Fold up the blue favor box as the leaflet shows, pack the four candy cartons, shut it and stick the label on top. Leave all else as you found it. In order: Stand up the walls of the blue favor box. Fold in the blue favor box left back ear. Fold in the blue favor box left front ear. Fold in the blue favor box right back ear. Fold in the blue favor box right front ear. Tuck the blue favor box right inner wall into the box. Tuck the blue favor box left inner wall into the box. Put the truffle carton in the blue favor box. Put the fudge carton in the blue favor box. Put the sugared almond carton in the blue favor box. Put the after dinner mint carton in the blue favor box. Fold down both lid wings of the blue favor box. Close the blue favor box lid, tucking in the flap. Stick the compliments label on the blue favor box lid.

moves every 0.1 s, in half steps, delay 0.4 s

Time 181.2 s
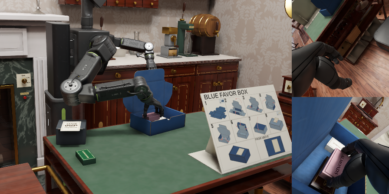C515 R507625628496599514578495563065t512503605i518580606m504580606r490580602l477578590e419591598 L506610804499600505474495597045t512489604i518432605m503431606r489432602l477430592e432553818

hold
Rt500518499i499491501m500495500r500497500
Rt500502500i500499500m500499500r500499500
Rt500499500i500501500m500501500r500501500l500501500
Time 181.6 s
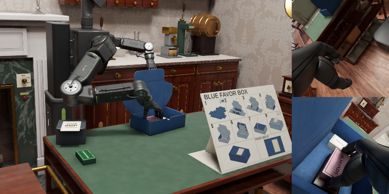C515 R507629628496599514578494563065t512503605i518580606m504580606r490580602l477578590e419592599 L506610805499600505474495597045t512489604i518432605m503431606r489432602l477430592e432553818

Rt500499500i500502500m500502500r500502500l501499500
Rt500499500i500502500m500503500r500503500l500502499
Rt500499500i500502500m500503500r500503500l500503499
Rt500494500i500504499m500504500r500504500l500505498
Rt500494500i500504499l500505497
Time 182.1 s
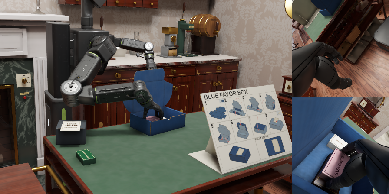C515 R507629628496599514578494563069t512500605i518581606m503581606r489581602l477579590e419592599 L506610804499600505474495597045t512489604i518432605m503431606r489432602l477430592e432553818

Rl500504498
Rt500498500i500501500
R497486501i500498501
R498458499l499501500
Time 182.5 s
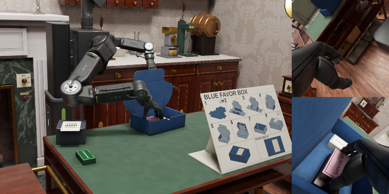C515 R507629629496599514578494563077t512496605i518585605m503585606r489585602l477582589e419592599 L506610805499600505474495597045t512489604i518432605m503431606r489432602l477430592e432553818

R503428495i500499500
R516404484500496500500
R539400469502492501500
R569410446502486501500e591442436
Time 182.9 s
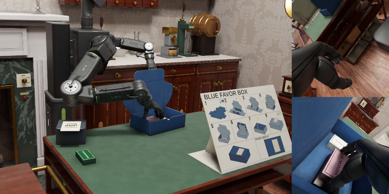C515 R507628629496599514578494563081t512493604i518586605m503586606r489586602l477586587e419592599 L506610804499600505474495597045t512489604i518432605m503431606r489432602l477430592e432553818

R596424428500484500500e613434435
R612432419500480500500e628432442
R612438419500480500500e625436457
R599446428500482500500e612432468
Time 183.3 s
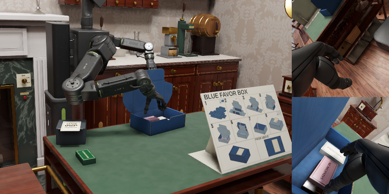C515 R510614626495599514576495564081t512493604i518586605m503586606r489586602l476586587e423588595 L506610805499600505474495597045t512489604i518432605m503431606r489432602l477430592e432553818

R576458443498486499500e585442479
R546474466e551464489
Re525482495
hold
